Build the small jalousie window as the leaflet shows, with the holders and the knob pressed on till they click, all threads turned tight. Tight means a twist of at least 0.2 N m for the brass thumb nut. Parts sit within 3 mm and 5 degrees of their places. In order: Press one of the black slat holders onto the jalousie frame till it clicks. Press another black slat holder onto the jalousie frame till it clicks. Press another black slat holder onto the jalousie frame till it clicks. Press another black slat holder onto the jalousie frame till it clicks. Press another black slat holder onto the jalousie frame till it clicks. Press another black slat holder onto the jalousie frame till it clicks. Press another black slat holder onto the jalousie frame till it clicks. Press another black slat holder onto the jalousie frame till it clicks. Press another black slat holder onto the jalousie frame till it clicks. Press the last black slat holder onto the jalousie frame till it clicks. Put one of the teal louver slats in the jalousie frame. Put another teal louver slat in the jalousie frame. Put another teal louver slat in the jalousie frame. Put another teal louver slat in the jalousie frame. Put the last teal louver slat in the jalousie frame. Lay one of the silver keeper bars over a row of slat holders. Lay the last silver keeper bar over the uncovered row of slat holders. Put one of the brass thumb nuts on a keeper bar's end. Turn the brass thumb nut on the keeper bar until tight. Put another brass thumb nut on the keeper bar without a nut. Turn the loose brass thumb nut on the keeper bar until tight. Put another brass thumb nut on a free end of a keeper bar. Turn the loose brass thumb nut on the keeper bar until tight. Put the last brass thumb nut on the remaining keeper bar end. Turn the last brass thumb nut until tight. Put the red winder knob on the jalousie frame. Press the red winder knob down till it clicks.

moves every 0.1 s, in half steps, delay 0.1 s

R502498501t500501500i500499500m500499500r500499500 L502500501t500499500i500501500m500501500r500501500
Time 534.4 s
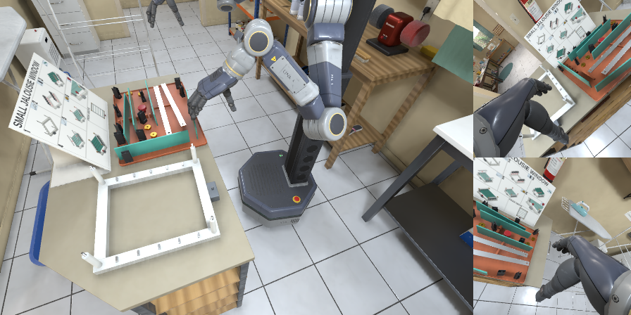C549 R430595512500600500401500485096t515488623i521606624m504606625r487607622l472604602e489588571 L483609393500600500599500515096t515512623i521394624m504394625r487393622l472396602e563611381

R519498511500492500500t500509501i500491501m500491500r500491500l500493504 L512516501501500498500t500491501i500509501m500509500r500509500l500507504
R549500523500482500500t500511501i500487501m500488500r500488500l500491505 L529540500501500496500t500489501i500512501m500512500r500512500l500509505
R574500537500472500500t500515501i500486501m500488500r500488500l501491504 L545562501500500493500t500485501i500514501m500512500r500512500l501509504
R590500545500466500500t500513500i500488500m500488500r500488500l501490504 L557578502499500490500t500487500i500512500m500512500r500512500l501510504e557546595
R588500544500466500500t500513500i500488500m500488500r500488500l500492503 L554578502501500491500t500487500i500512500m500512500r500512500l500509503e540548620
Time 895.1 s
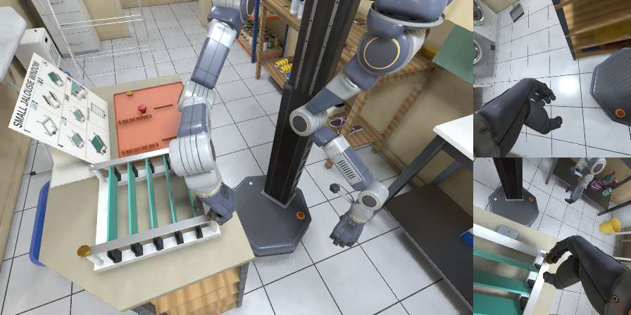C549 R482634325454589505588546491025t515525625i523565625m506566625r490540566l479539560e472601392 L597708345526591534556458571038t515480624i521427625m504426625r488426622l472424610e558622401

R500512510500616502500i501510502m500506502
R502512511500616502500
R504512511502616500500i501511502m500507502
R507512509502614500500i501512502
R507512507502614500500i502512502
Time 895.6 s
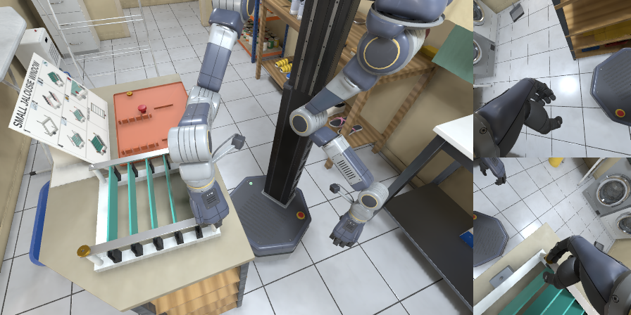C549 R484634328482589542535546418026t515525625i523565625m506567625r490540566l479539560e477607396 L597708345526591534556458571038t515480624i521427625m504426625r488426622l472424610e558622401

R509512508504616501500i502513502m501507503
R509512506504616501500
R510514504502614500500i502513502m501507503
R510514502502614498500m501507502
R510514500502614498500i503513502
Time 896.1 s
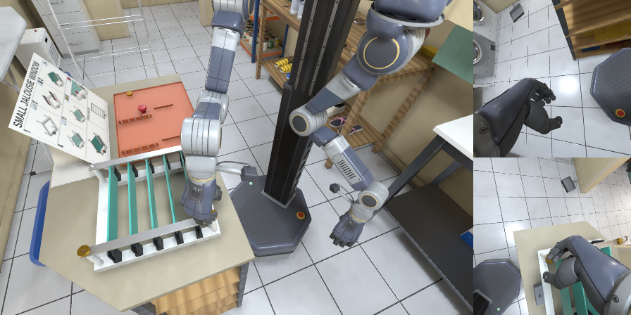C549 R487634328524589538454545424027t515525625i523567625m506568625r490540566l479539560e482610398 L597708345526591534556458571038t515480624i521427625m504426625r488426622l472424610e558622401

R509514497504614499500i503513501
R509514495504614499500
R507514495502614498500i503513501
R503514494500614498500
R501516494501614496500
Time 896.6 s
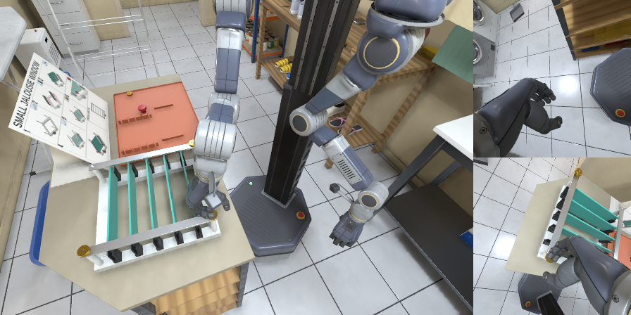C549 R489634325546589492412546512029t515525625i524569625m506569625r490540566l479539560e493610395 L597708345526591534556458571038t515480624i521427625m504426625r488426622l472424610e558622401

R499514494501612496500e557486485
R499516494502606498500e574480484
R498516498502578498500m500504502e555484489
R500516500500536498500
hold
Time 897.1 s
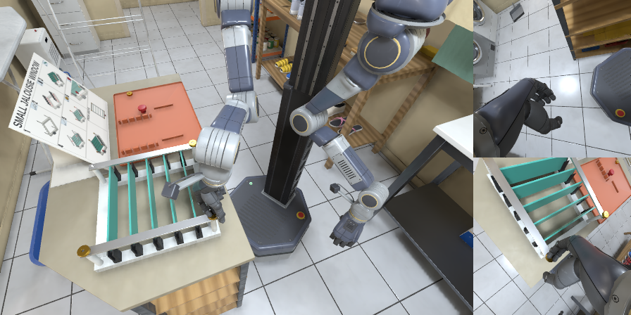C549 R488633322529588463444547569030t515525625i524570625m507570626r490540566l479539560e504606391 L597708345526591534556458571038t515480624i521427625m504426625r488426622l472424610e558622401

Ri501510502m500503501
Ri501509502
R502508502m500503501e518498501
R502496502m500502501e537488494
R503492505500472498500e529494499
